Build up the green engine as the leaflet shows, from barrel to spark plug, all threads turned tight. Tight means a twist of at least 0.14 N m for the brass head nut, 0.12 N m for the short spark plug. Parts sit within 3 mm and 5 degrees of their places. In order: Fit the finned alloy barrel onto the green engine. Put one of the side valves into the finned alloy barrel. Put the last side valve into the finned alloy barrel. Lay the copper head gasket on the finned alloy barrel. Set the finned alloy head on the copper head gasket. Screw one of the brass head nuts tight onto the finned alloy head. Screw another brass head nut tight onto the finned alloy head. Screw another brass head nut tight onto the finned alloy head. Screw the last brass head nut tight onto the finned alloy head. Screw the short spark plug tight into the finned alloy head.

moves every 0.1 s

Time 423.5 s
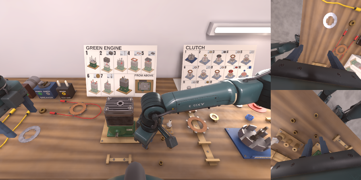C540 R512619306500600500437500422024e585548304 L409586310500600500504500600084e364538251 E500540

R500502500500499500500
hold
hold
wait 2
R500507500
R500515501500499500500
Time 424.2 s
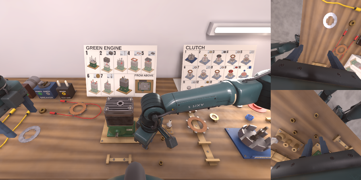C540 R512620306500600500437500422024e585549304 L409586310500600500504500600084e364538251 E500540

R500517500
R500514500
R500510500
R500507500
R500505500
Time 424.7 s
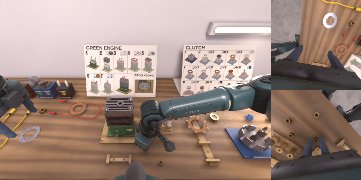C540 R512627306500600500438500421024e584553304 L409586310500600500504500600084e364538251 E500540

R500503500
hold
hold
R500500500500499500483
hold
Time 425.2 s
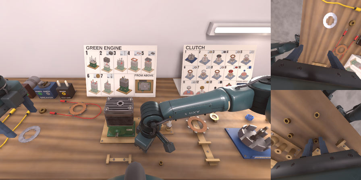C540 R512628306500600500439500421017e584553304 L409586310500600500504500600084e364538251 E500540

hold
hold
hold
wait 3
R500489500
R500477500
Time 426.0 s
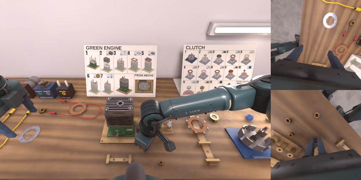C540 R512626306500600500439500421012e584552304 L409586310500600500504500600084e364538251 E500540

R499463501e504477501
R498453501499499500500e503472501
R497447502e502470500 Le500500500
R498446502500499500500e501472499
R497445502500499500500e501470498
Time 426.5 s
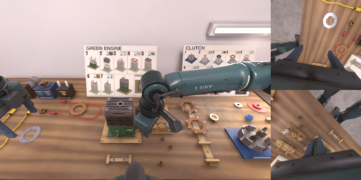C540 R511602307500600500440500420012e586539304 L409586310500600500504500600084e364538251 E500540

R496447503500498500500
R489450508
R480454514500498500500
R470467522
R462480528500498500500
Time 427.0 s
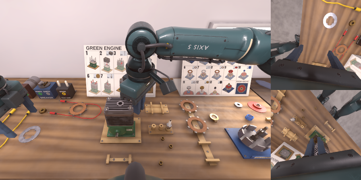C540 R501576315500600499443500418012e577526305 L409586310500600500504500600084e364538251 E500540

R458491531
R456497532
R458502531501499500500
R462505528
R471505522501499501500
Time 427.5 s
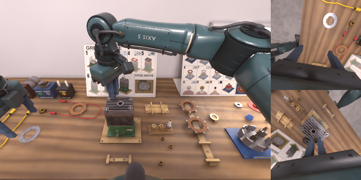C540 R480575331500600499444499417012e553526309 L409586310500600500504500600084e364538251 E500540

R480504516501499501500
R488504511
R492503506
R495502504
R497501502
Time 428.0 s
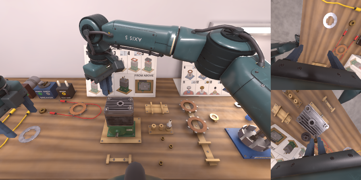C540 R475576335500600500445499416012e544528308 L409586310500600500504500600084e364538251 E500540

hold
hold
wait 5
R501506500
R502512500
R501511500
